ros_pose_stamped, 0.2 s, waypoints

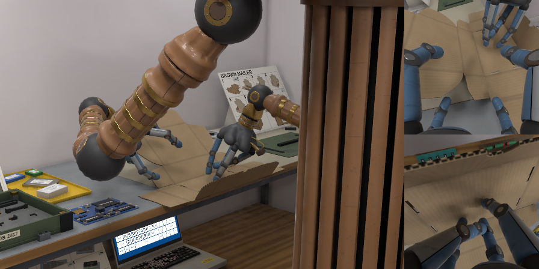R 721 -192 829, 29 31 -90, 58 69 43, 0, tips 0 27 160, 36 6 189, -1 37 190, -32 4 190. L 780 20 910, 15 -80 -58, -77 -46 44, 149, tips 0 85 179, 83 0 179, 0 -83 179, -83 0 179. Base. Camera -886 924 1412, 82 -53 -23, -54 -84 1
right_pose: {position: {x: 0.7210, y: -0.1919, z: 0.8285}, orientation: {x: 0.336, y: 0.916, z: 0.202, w: 0.084}}
right_gripper: {position: 0.0000}
right_thumb: {thumb_x: 0.0000, thumb_y: 0.0274, thumb_z: 0.1598}
right_index: {index_x: 0.0356, index_y: 0.0060, index_z: 0.1888}
right_middle: {middle_x: -0.0009, middle_y: 0.0370, middle_z: 0.1903}
right_ring: {ring_x: -0.0318, ring_y: 0.0041, ring_z: 0.1897}
left_pose: {position: {x: 0.7804, y: 0.0196, z: 0.9101}, orientation: {x: 0.816, y: -0.351, z: 0.256, w: 0.381}}
left_gripper: {position: 0.1487}
left_thumb: {thumb_x: 0.0000, thumb_y: 0.0854, thumb_z: 0.1795}
left_index: {index_x: 0.0832, index_y: -0.0001, index_z: 0.1793}
left_middle: {middle_x: 0.0001, middle_y: -0.0829, middle_z: 0.1794}
left_ring: {ring_x: -0.0829, ring_y: -0.0005, ring_z: 0.1794}
base: {forward: 0.0000, left: 0.0000, turn_left: 0.000}

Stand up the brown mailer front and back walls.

right_pose: {position: {x: 0.7203, y: -0.1905, z: 0.8145}, orientation: {x: 0.341, y: 0.917, z: 0.195, w: 0.075}}
right_thumb: {thumb_x: 0.0000, thumb_y: 0.0308, thumb_z: 0.1574}
right_index: {index_x: 0.0467, index_y: 0.0011, index_z: 0.1911}
right_middle: {middle_x: -0.0009, middle_y: 0.0351, middle_z: 0.1898}
right_ring: {ring_x: -0.0460, ring_y: -0.0136, ring_z: 0.1915}
left_pose: {position: {x: 0.7796, y: -0.0050, z: 0.9016}, orientation: {x: 0.800, y: -0.384, z: 0.232, w: 0.399}}
left_gripper: {position: 0.1567}
left_thumb: {thumb_x: 0.0000, thumb_y: 0.0880, thumb_z: 0.1790}
left_index: {index_x: 0.0887, index_y: -0.0001, index_z: 0.1788}
left_middle: {middle_x: 0.0001, middle_y: -0.0883, middle_z: 0.1787}
left_ring: {ring_x: -0.0884, ring_y: -0.0005, ring_z: 0.1787}
